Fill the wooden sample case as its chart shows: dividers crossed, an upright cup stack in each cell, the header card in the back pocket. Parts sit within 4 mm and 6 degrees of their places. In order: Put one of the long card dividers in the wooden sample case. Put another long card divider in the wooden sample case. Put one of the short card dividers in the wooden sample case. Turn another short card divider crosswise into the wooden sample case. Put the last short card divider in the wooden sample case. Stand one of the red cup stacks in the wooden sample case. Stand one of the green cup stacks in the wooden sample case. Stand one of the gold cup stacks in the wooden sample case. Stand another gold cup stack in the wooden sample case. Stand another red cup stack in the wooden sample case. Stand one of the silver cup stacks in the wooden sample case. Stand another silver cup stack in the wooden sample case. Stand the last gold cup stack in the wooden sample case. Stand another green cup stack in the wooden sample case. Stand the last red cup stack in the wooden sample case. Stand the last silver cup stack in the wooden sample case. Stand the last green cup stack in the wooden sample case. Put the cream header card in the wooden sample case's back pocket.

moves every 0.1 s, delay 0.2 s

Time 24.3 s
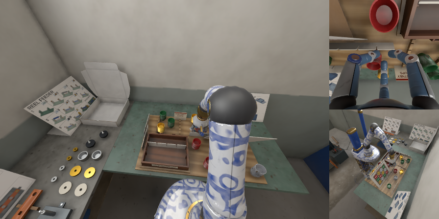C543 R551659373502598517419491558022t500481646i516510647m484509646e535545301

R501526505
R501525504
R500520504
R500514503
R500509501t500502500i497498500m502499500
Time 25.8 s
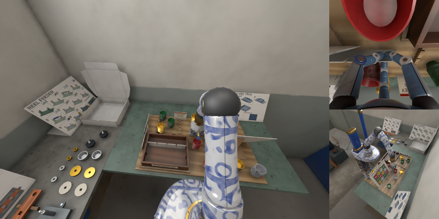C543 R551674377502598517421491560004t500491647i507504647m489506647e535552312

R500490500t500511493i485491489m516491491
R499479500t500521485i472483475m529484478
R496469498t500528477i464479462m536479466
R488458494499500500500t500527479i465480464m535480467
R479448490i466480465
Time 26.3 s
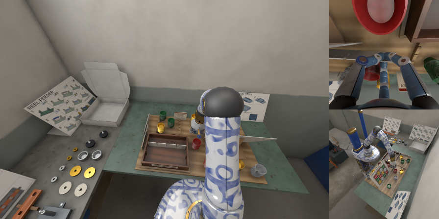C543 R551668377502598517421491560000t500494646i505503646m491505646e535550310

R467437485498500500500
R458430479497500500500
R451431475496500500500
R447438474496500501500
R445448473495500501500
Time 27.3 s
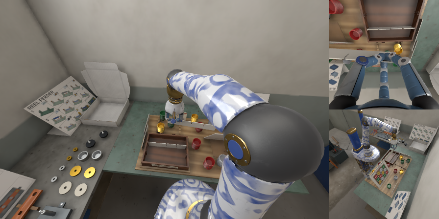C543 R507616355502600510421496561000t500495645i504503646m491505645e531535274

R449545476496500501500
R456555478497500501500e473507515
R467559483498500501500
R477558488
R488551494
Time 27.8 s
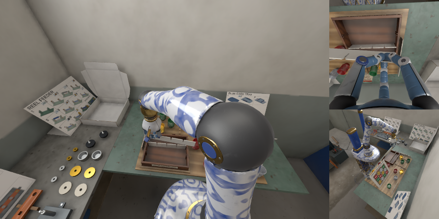C543 R481636342501600504421499561000t500495645i504503646m491505645e523537278

R495540497
R499527499
R500516500
R501507500
hold
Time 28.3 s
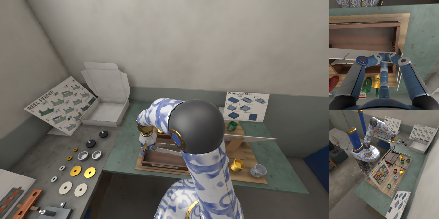C543 R476657339501600503421499561000t500495645i504503646m491505645e512542286

R500500500
hold
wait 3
R500500501499498500500
R499501501498495500500
R499502501498494500500
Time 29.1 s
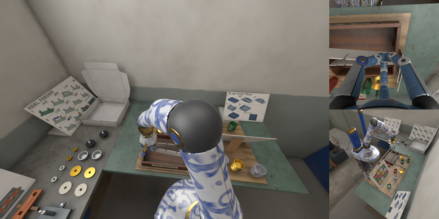C543 R476659339500600503420499560000t500495645i504503646m491505645e512543287

R499502501499494499500
R499502500
R499502500500498500500
R500503500
R501503500
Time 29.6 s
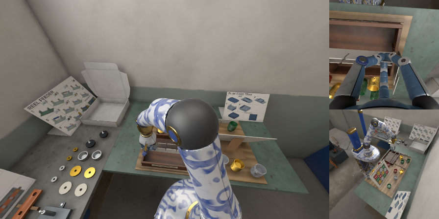C543 R476660340501600501416500554000t500495645i504503646m491505645e511543289

R501503500
R502502500
R502502500
R502502500500500499500
R501504499499500498500
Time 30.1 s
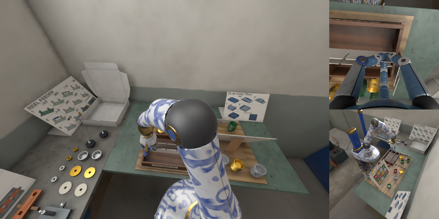C543 R476661340501600501416500554000t500495645i504503646m491505645e511544289

R500504499499500497500
R499503499500500498500
R498502499
R498502499
hold
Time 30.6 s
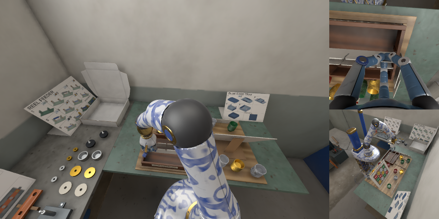C543 R476663339504600500416503554000t500495645i504503646m491505645e509545290

R500501500
R501501501
R501501501
R501501501
R501501500
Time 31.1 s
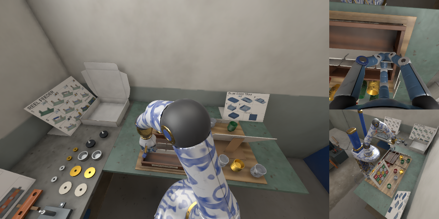C543 R476664339504600500416503554000t500495645i504503646m491505645e508545291

hold
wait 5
R500501500
R500503500
R500506500
R500509500
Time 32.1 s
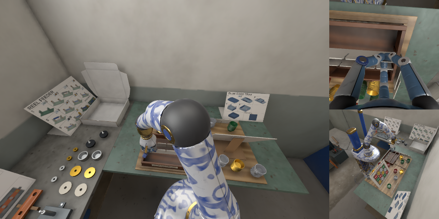C543 R476664339503600500416503554000t500495645i504503646m491505645e508545291

R500512500501500500500
R500514500
R501513500
R501511500
R500507500
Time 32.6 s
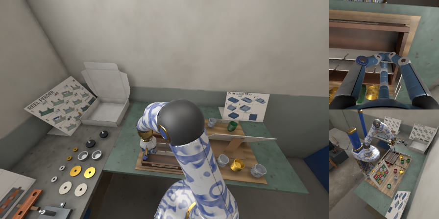C543 R476670339504600501416502554000t500495645i504503646m491505645e506548294

R500503500m534481469
R500502500t500518487i474484476m527485478
Rt500503496i492495492m511494493
R500501500t500492501i506503500m498502500
Rt500492502i508505501m496503501
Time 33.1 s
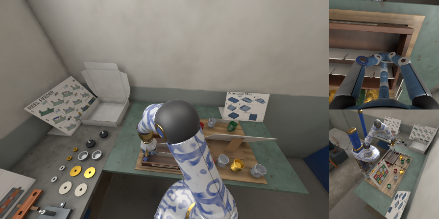C543 R476673339503600501416502554000t500494645i504503646m491505646e505549295

Rt500493502m497504501
Rt500495501m498503501
Rt500499501m499501501
Rt500501500
Ri502502501m500499500
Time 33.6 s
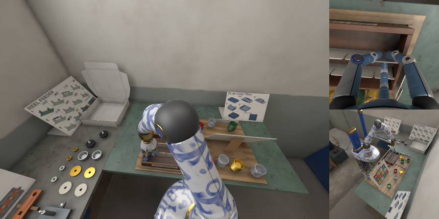C543 R476673339503600501416502554013t500485647i511506646m487508646e505549295

Ri503502501
R500499500
R500494500
R499487500
R499475501500501500500
R499467504501504500500t500497500i502501500m498501500
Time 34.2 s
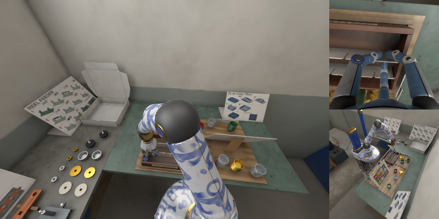C543 R477672339503600501416502554014t500485647i513507647m487507647e506548294

R498468511501509500500t500495500i503502500m497502500
R495476520502516500500t500496500
R492487532503525501500
R489496541504533501500
R487500550505539502500e476520518
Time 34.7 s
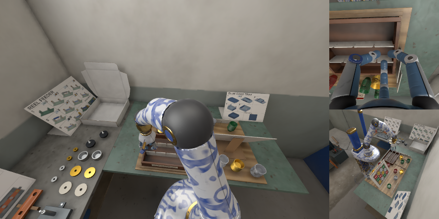C543 R475658344503600503423501564021t500481647i516509647m484509647e509545290

R486500555506542503500e474525519
R486500556507544504500
R486500556507544505500
R485500556507544506500
R486500553507542506500
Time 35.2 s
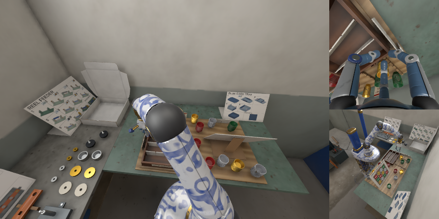C543 R468657372503600509490491599022t500481647i517510647m484509647e496559302

R489501545506535505500
R491501536505528505500
R494500525504519504500
R496500516503512503500
R498500508
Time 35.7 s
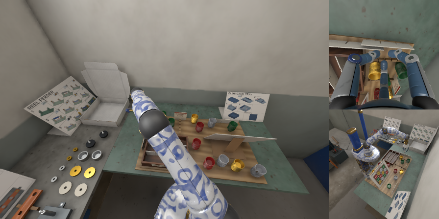C543 R462657396502599515552486584022t500481647i517510647m484509647e490575313

R500500503501502501500
R500499500
R500499499500500500500
R500500500
hold
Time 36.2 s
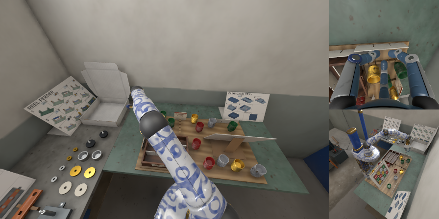C543 R461657399502599517559485580022t500481647i517510647m484509647e490577314

hold
hold
R500502500
R501505501500501500500
R501511502500502500500
R501517503500502500500
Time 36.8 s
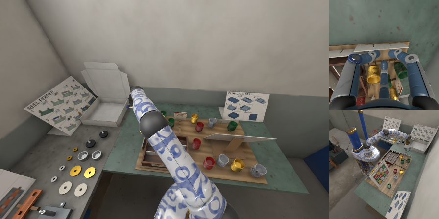C543 R461658399502599517558485580022t500481647i517510647m484509647e490577315

R501523504500502500500
R501526504
R501524504
R501520504
R501514502
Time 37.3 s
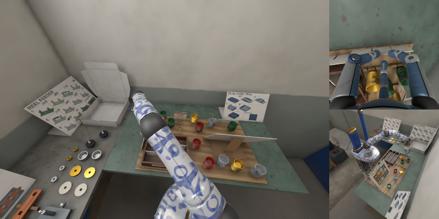C543 R462669400503599516561485578022t500481647i517510647m484509647e489584318

R501508501t500503500i497498500m503499500
R501504501t500505500i495497500m505497500
R502502501t500505500i495497500
Rt500505500i495497500m505497500
Rt500505500i495497500m505497500
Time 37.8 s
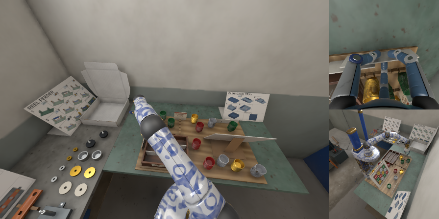C543 R462674402503599517561485578015t500485647i514508647m487508647e488586319

Rt500505500i495497500m505497500
Rt500505500i494497499m501499499
Rt500501499i497499498m503498498
Rt500511493i484491489m518490488
R500499499t500522485i473485477m531482475
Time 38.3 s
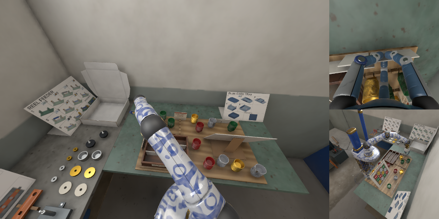C543 R462674402502599517561485578005t500490647i509505648m490506648e488586319

R500496499t500528479i466482467m537479464
R500490498t500527480i467484469m536479465
R500482497t500526481i467483468m535479466
R500473495
R501465491
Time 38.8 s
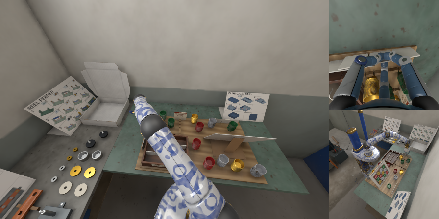C543 R462673401502599517561485578000t500493645i506502645m493505646e489585318

R503461486
R506465478
R510473471
R515483463e504464467
R519491457499501499500
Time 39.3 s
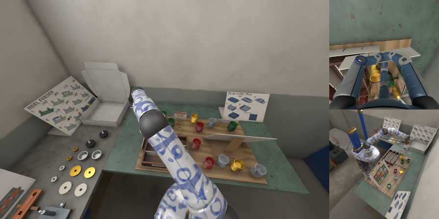C543 R464654394502598517561485578000t500493645i506501645m493505646e491568308

R521497451
R522499449
R523500448499500498500
R523501450
R520502455
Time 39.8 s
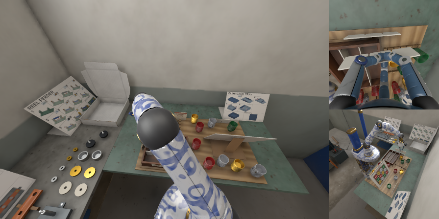C543 R473651373503598517561485578000t500493645i506501645m493505646e496553293

R517504462
R513511472
R509517481
R504517490
R502512495499501499500
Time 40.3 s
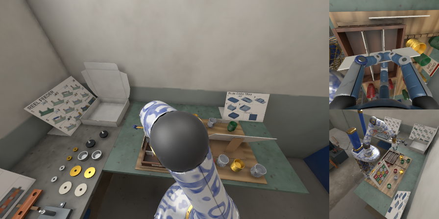C543 R483654351504598517561484578000t500493645i506501645m493505646e504543280

R501506499
hold
R500500500
hold
hold
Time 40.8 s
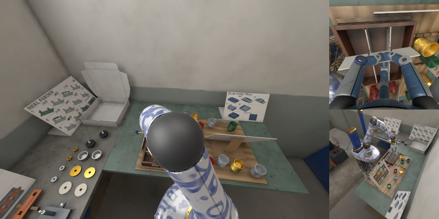C543 R484659349505599516561484577000t500493645i506501645m493505646e503544280

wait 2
R500501500
R500503500501501500500
R501505500502503500500
R501506500
R501505500501502500500
R500504500
R500505500
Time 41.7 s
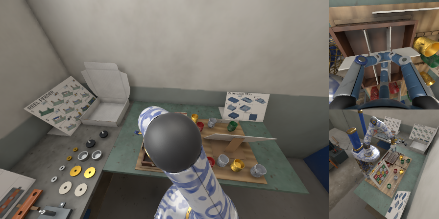C543 R484660349505598518563483576000t500493645i506501645m493505646e501545280

R500506500
R500508500
R500508500
R500509500
R500510500
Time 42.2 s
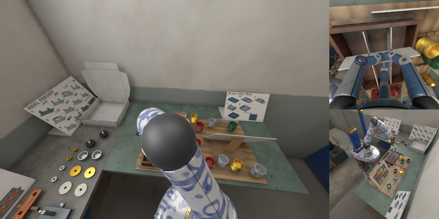C543 R484664349506598518564482575000t500493645i506501645m493505646e500546282

R500512500
R500513500
R500512500
R500510500
R500507500
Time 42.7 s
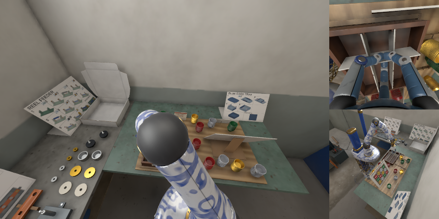C543 R484670349506598518564483575000t500493645i506501645m493505646e497549285

R500505500t500520487i473486478m528483477
Rt500507496i490495494m511494494
R501501500t500499500i501500500m499500500
R501501500t500499500i501501500m499500500
R500501500t500499499i501501499m499500499
